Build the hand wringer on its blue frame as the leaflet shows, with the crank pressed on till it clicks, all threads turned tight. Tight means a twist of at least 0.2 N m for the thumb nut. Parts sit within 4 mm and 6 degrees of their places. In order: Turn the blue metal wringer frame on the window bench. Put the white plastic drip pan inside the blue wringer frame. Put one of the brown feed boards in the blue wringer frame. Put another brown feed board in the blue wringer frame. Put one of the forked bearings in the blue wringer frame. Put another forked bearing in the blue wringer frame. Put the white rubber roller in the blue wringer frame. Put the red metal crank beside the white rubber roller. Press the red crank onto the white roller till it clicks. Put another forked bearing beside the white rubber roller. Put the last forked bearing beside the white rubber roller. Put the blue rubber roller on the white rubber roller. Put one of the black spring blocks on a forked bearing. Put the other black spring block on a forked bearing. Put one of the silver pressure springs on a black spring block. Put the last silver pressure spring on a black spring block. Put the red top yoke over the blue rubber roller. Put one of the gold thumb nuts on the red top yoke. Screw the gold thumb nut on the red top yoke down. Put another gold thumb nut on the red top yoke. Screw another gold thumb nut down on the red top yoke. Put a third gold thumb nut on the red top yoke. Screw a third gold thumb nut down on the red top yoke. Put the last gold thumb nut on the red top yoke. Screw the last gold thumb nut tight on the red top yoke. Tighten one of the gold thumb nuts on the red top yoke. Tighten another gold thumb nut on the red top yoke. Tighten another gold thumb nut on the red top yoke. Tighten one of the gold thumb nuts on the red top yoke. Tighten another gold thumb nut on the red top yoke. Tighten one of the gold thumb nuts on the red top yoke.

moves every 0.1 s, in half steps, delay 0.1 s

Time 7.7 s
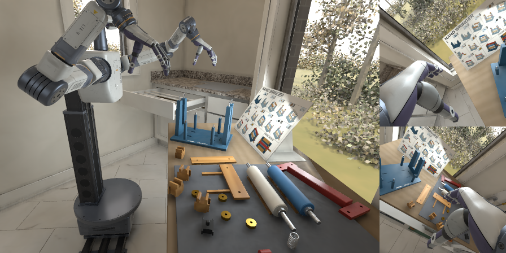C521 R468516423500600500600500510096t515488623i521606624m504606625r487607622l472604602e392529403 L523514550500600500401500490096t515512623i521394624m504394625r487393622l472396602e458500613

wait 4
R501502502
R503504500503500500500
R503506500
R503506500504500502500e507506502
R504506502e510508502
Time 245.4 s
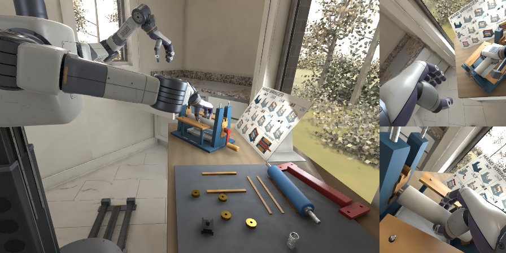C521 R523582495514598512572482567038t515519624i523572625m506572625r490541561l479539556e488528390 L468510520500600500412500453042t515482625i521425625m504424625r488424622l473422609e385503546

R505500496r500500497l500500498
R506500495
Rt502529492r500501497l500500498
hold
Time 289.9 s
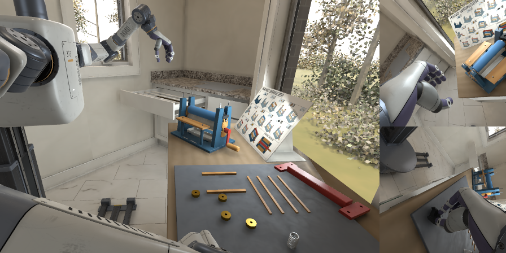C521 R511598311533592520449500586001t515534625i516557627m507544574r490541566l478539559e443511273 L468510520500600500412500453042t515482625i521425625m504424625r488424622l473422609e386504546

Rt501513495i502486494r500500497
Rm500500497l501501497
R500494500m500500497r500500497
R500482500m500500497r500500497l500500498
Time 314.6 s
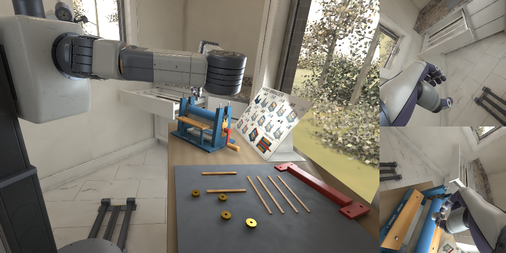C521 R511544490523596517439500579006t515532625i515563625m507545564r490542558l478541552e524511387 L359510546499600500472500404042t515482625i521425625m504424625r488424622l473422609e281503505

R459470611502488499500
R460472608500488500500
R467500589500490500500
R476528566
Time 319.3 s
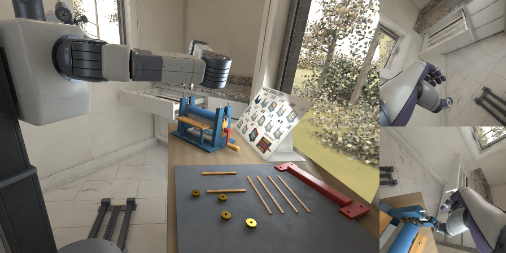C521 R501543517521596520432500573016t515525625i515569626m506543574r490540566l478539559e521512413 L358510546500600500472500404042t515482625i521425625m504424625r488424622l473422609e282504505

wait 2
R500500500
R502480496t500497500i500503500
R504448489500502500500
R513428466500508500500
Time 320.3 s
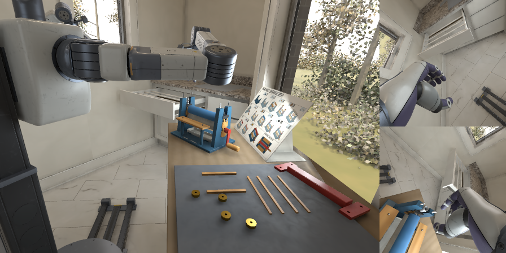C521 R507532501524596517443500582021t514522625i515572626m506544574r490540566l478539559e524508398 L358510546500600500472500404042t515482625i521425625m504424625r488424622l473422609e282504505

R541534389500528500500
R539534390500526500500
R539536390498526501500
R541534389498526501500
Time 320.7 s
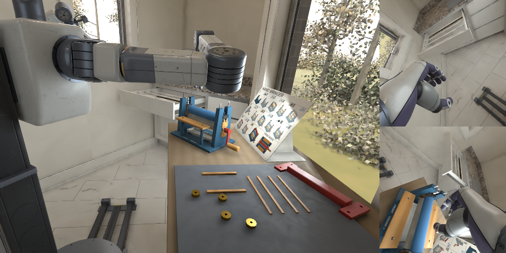C521 R515538480527596513458500591021t514522625i515572626m506544574r490540566l478539559e523509374 L358510546500600500472500404042t515482625i521425625m504424625r488424622l473422609e282504505

R541534389498528501500
R541534389500528500500
R539534387499528498500
R539534387499528498500
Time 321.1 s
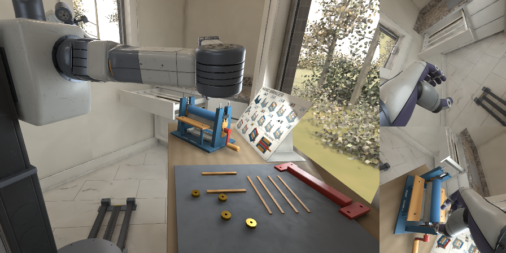C521 R522544459529596508476500597021t514522625i515572626m506544574r490540566l478539559e515507351 L359510546500600500472500404042t515482625i521425625m504424625r488424622l473422609e282504505

R541534389498528501500
R541534389498528501500e432482408
R541534389500528500500
R541534389500528500500
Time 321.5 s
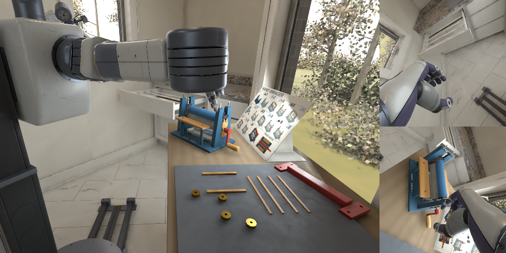C521 R530551437529596502494500600021t514522625i515572626m506544574r490540566l478539559e502503333 L358510546500600500472500404042t515482625i521425625m504424625r488424622l473422609e282503505

R542536388500528500500
R542536388499526498500
R542534390499526498500
R542534390500528500500e434490458
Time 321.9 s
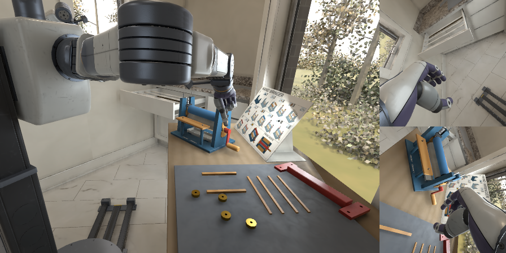C521 R538558416530595497511500599021t514522625i515572626m506544574r490540566l478539559e488499321 L358510546500600500472500404042t515482625i521425625m504424625r488424622l473422609e282504505

R542534390500528500500e437496461
R542534388500528500500e442502467
R541532389500528500500
R541534389500528500500
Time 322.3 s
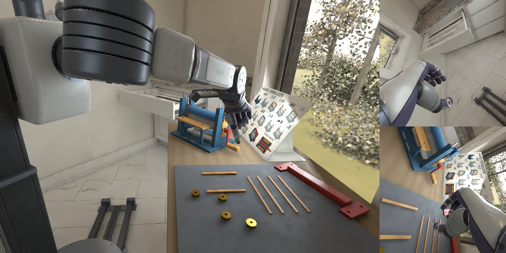C521 R546564395528596492530500596021t514522625i515572626m506544574r490540566l478539559e476499314 L358510546500600500472500404042t515482625i521425625m504424625r488424622l473422609e282503505

R541534389497528500500
R541534389497528500500
R542534388500528500500e469512487
R542534388500528500500e471520487
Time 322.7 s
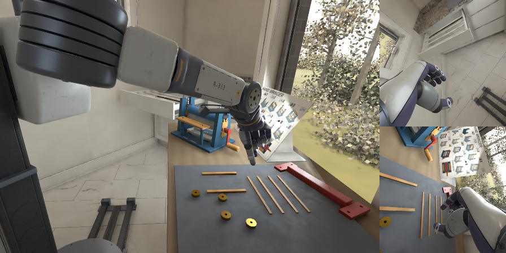C521 R553571373526596486547500589021t514522625i515572626m506544574r490540566l478539559e469499311 L358510546500600500472500404042t515482625i521425625m504424625r488424622l473422609e282503505

R544534389500528500500
R542532388499528498500
R541534389499526498500
R541534389499526498500
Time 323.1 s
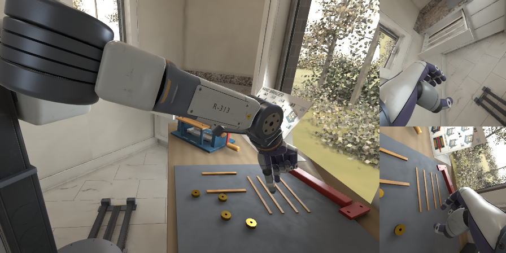C521 R561577352523596482562500579021t514522625i515572626m506544574r490540566l478539559e466503310 L358510546500600500472500404042t515482625i521425625m504424625r488424622l473422609e282504505

R544534389500528500500
R542532390500528500500
R540532395500526500500
R534526410499522498500
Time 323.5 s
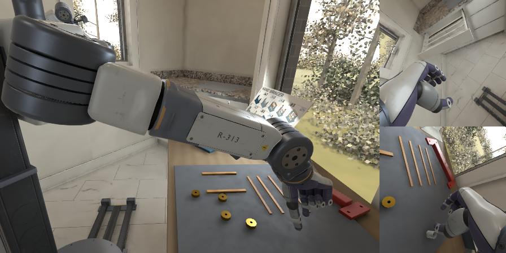C521 R568583331519596479575500567021t514522625i515572626m506544574r490540566l478539559e467509310 L358510546500600500472500404042t515482625i521425625m504424625r488424622l473422609e282504505

R525520433499516498500
R515512459499510498500
R506506482
hold
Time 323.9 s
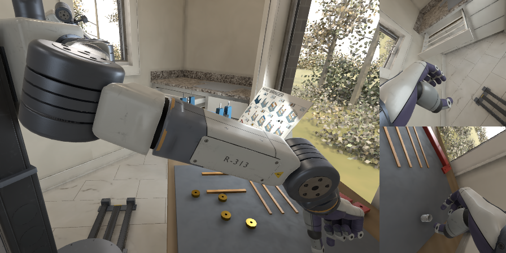C521 R572586321518596477580500560021t514522625i515572626m506544574r490540566l478539559e469513311 L358510546500600500472500404042t515482625i521425625m504424625r488424622l473422609e282504505

hold
R497514500498502501500
R497532500
R497544500
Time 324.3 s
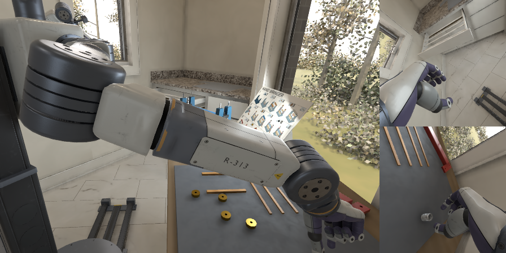C521 R572589321518595476580500560021t514522625i515572626m506544574r490540566l478539559e469513311 L358510546500600500472500404042t515482625i521425625m504424625r488424622l473422609e282504505

R497544500
R499538498
R499530498
R500518500
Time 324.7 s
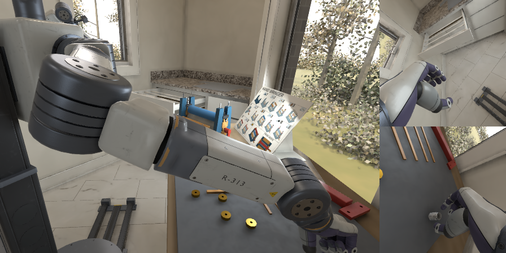C521 R571596321518595476580500560021t514522625i515572626m506544574r490540566l478539559e470518312 L358510546500600500472500404042t515482625i521425625m504424625r488424622l473422609e282504505

hold
R500502500
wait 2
Rt500507500i500494500
hold
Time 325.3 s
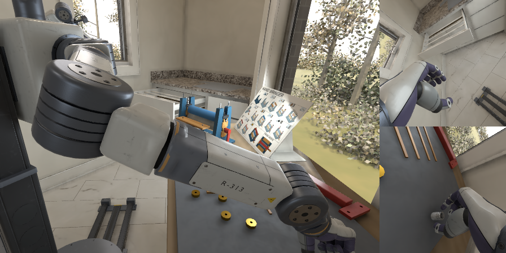C521 R571597321518595476580500560021t514522625i515572626m506544574r490540566l478539559e470518312 L358510546500600500472500404042t515482625i521425625m504424625r488424622l473422609e282504505

Rt500507500i500494500
Rt500506500i500494500
Rt500505500i500494500
Rt500506500i500494500
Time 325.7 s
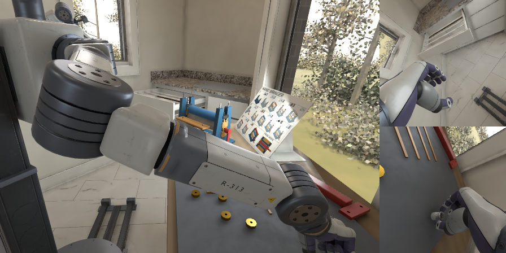C521 R571597321518595476580500560008t515531625i515564626m506544574r490540566l478539559e470518312 L358510546500600500472500404042t515482625i521425625m504424625r488424622l473422609e282504505

Rt500502499i500497499
Rt501507498i501493498m500500499r500500499l501500499
Rt501508497i501492497m500500497r500500497l501500497
Rt501509498i501492498
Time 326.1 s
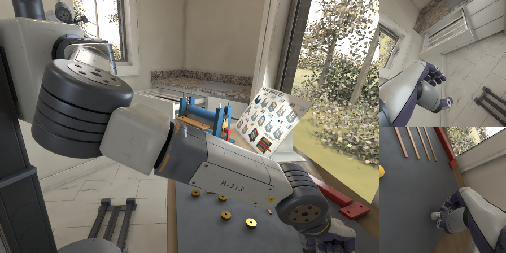C521 R571597321518595476580500560006t515532625i515562626m506544574r490540565l479539559e470518312 L358510546500600500472500404042t515482625i521425625m504424625r488424622l473422609e282504505

R500492500m500500497r500500497l501500497
R500480500m500500497r500500497l501501498
R500466500m500500497l500501498
R500456500m500500497r500500497l500501498
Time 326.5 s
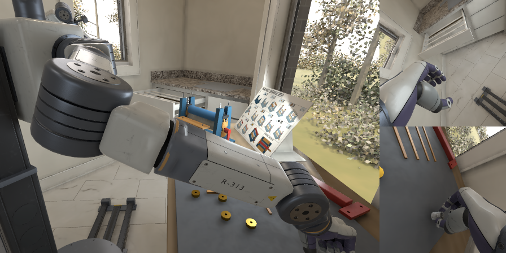C521 R571595321518595476580500560006t515532625i515562626m506544570r490540561l479539555e470516311 L359510546500600500472500404042t515482625i521425625m504424625r488424622l473422609e282504505

R500454500
R500460500i501491497m500500497r500501498l500501498
R500472500
hold
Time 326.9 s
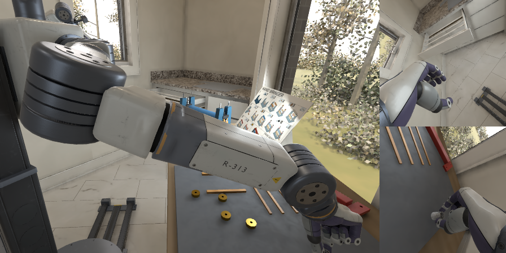C521 R571587321518595476580500560006t515532625i515562626m506544567r490540559l479541553e469512311 L358510546500600500472500404042t515482625i521425625m504424625r488424622l473422609e282504505

Ri501492498m500501498r499501499
R500500500
hold
R498498504500498500500
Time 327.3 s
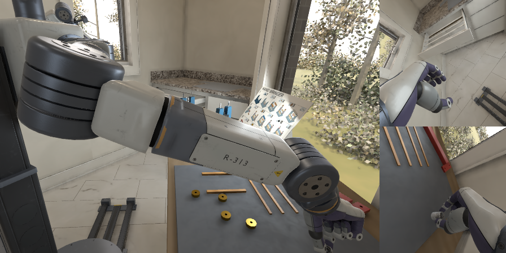C521 R571586321518595476580500560006t515532625i515562626m506545564r490541558l479541552e469512310 L358510546500600500472500404042t515482625i521425625m504424625r488424622l473422609e282504505

R495490522500492500500
R490482544500486500500
R486470574498476501500
R481464593498470501500
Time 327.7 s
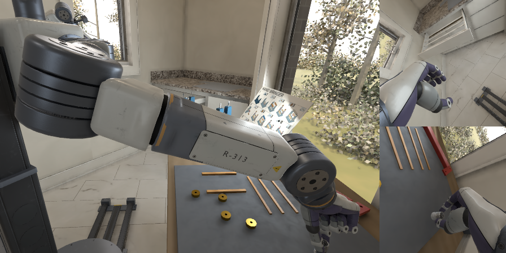C521 R570584326519595477576500564006t515532625i515562626m506545564r490541558l478541552e468510310 L359510546499600500472500404042t515482625i521425625m504424625r488424622l473422609e282504505

R480456607500466500500
R478456609501466502500
R476456610501464502500
R478458609501464502500
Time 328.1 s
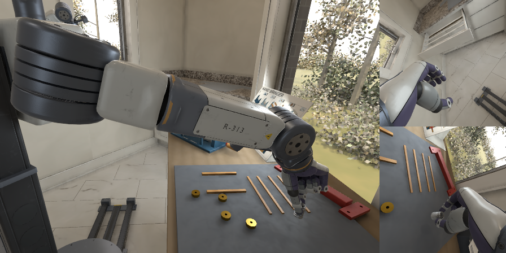C521 R567576346523595481561501580006t515532625i515562626m506545564r490541558l478541552e469507310 L358510546499600500472500404042t515482625i521425625m504424625r488424622l473422609e282504505

R478458609500464500500
R479456610500464500500
R478456611501464502500
R479456610501464502500
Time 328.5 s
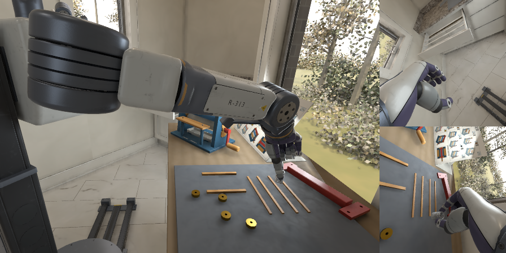C521 R563568367527595487540501592006t515532625i515562626m506545564r490541558l478541552e473505312 L358510546499600500472500404042t515482625i521425625m504424625r488424622l473422609e282504505

R480458607501464502500
R478458609500464500500
R478456609500466500500
R479456610500466500500
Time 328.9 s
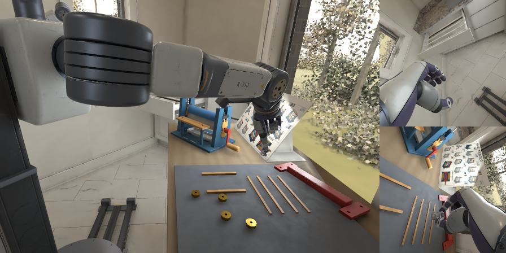C521 R559560388529596493518501598006t515532625i515562626m506545564r490541558l478541552e482504317 L358510546499600500472500404042t515482625i521425625m504424625r488424622l473422609e282504505

R479456610501464502500
R479458610501464502500
R480456607501464502500
R481456609501464502500
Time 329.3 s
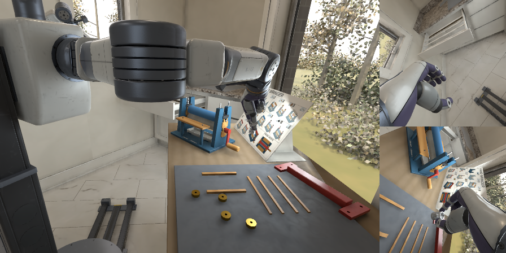C521 R555551409529596500495501600006t515532625i515562626m506545564r490541558l478541552e494505325 L358510546499600500472500404042t515482625i521425625m504424625r488424622l473422609e282504505

R481456609500466500500
R479456610502466499500
R478456609502464499500
R479456610501464502500
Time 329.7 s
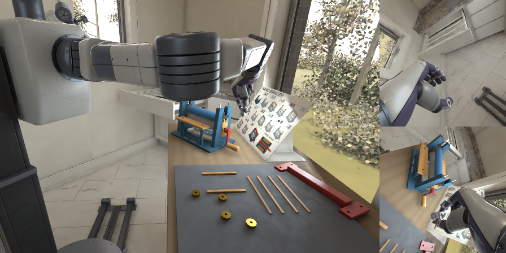C521 R551543430528596507472501596006t515532625i515562626m506545564r490541558l478541552e506506338 L358510546499600500472500404042t515482625i521425625m504424625r488424622l473422609e282504505

R481456609500464500500
R481458609500466500500
R481456609500466500500
R479460610500466500500
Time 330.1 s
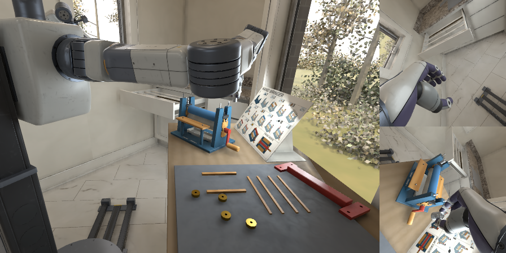C521 R547535451526596514451501587006t515532625i515562626m506545564r490541558l478541552e517507357 L359510546499600500472500404042t515482625i521425625m504424625r488424622l473422609e282504505

R481482603500466500500e534494604 Le502500499
R483514589500470500500
R490554557502480499500
R495582525
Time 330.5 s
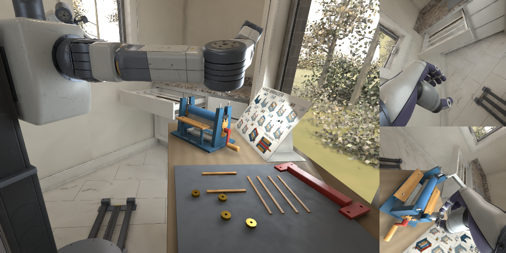C521 R543533470522596518433501575006t515532625i515562626m506545564r490541558l478541552e522507374 L358510546499600500472500404042t515482625i521425625m504424625r488424622l473422609e282504505

R500582503
R500562497
R500532500
R500514500
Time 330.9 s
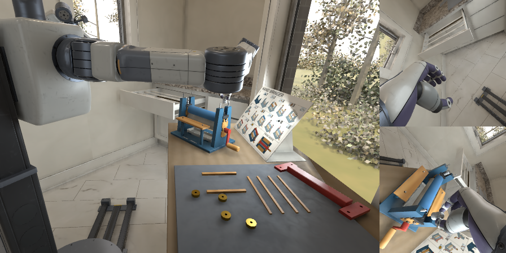C521 R543547471522596519432501573006t515532625i515562626m506545564r490541558l478541552e522509372 L359510546500600500472500404042t515482625i521425625m504424625r488424622l473422609e282504505

hold
hold
hold
R500510500498500501500
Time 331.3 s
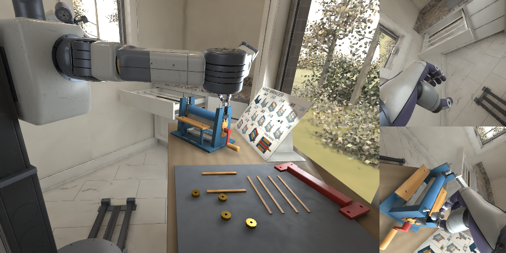C521 R543547472522596519432501573006t515532625i515562626m506545564r490541558l478541552e522509372 L358510546500600500472500404042t515482625i521425625m504424625r488424622l473422609e282504505

R500520500
R501530502
R503530500
R502526499
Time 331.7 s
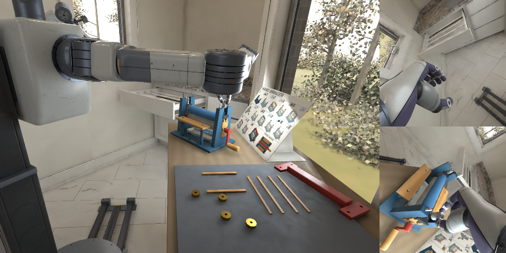C521 R543551472522596519432501573006t515532625i515562626m506545564r490541558l478541552e522510372 L358510546500600500472500404042t515482625i521425625m504424625r488424622l473422609e282504505

R502520499501502502500
R500516500
R500516500
R500516500
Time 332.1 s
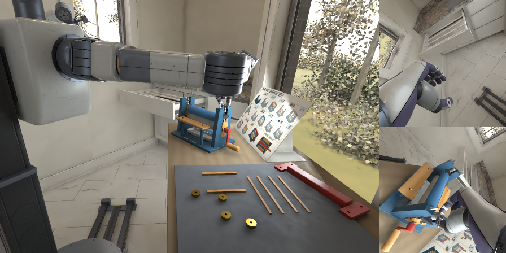C521 R544555471521596519433500574006t515532625i515562626m506545564r490541558l478541552e522511372 L358510546500600500472500404042t515482625i521425625m504424625r488424622l473422609e282504505

R500514500
R500510500
hold
hold
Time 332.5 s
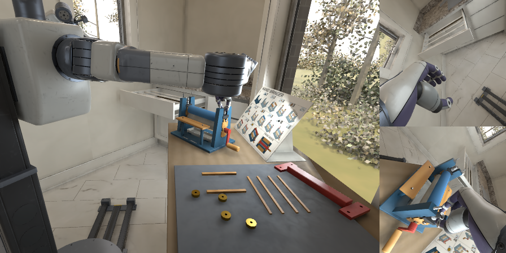C521 R544558472521596519433500574006t515532625i515562626m506545564r490541558l478541552e522511372 L358510546500600500472500404042t515482625i521425625m504424625r488424622l473422609e282504505

hold
Rt501507498i501494498r500501500
Rt500502499i500498499
Rt500499500i500501500r500499500
Rt500497500i500503500r500499500
Rt500495500i500505500
Rt500492500i499507500m500500502r500500503l500499503
Rt500495500i499504500m500497505r500499504l500499504
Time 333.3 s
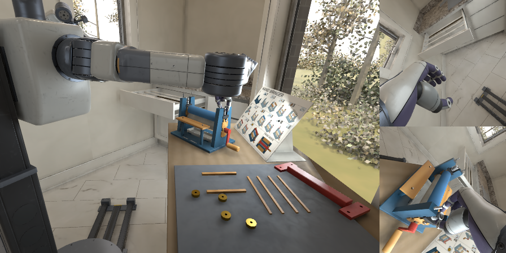C521 R544558472521596519433500574013t515528625i515566626m506545564r490541558l478541552e522511372 L358510546500600500472500404042t515482625i521425625m504424625r488424622l473422609e282504505

Ri500502500m500499504l500499503
Rr500500502l500500502
Ri500499500m500500502r500500502l500500502
Rm500500502r500500502
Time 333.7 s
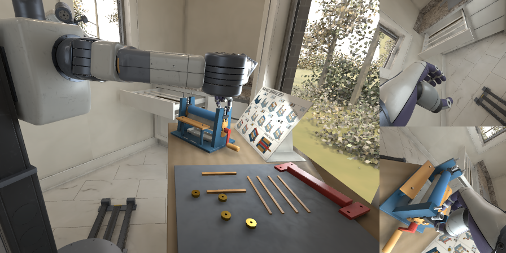C521 R544558472521596519433500574017t514524625i515569626m507543570r490540563l478540557e522511372 L358510546500600500472500404042t515482625i521425625m504424625r488424622l473422609e282504505

Rm500500502r500500502l501500502
R500498500m500500502r500500502
R500486500m500500502r500500502
R500468500m500500502l500499501
R500448500t500501500m500500502r500500501
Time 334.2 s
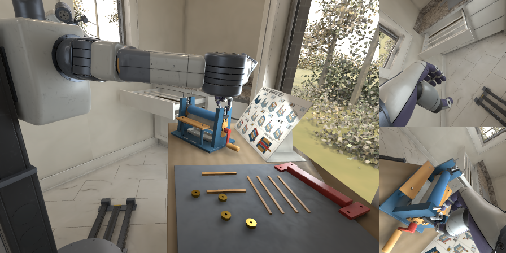C521 R544555472521596519433500574017t514524625i515569626m507543572r490540565l479540559e522511372 L359510546500600500472500404042t515482625i521425625m504424625r488424622l473422609e282504505

R500436500m500500502
R500438500
R500450500
R500470500
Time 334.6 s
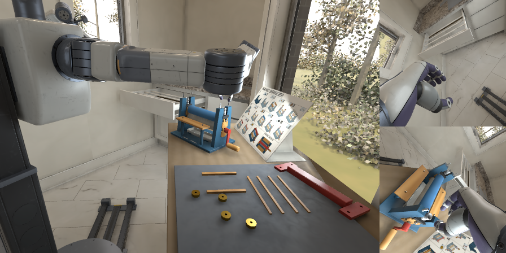C521 R544544471521596519433500574016t515525625i515569626m507543573r490540566l478539559e522509373 L358510546500600500472500404042t515482625i521425625m504424625r488424622l473422609e282504505

hold
hold
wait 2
Rt500496501i501505501m499501505
Rt500485502i502517502m499503521
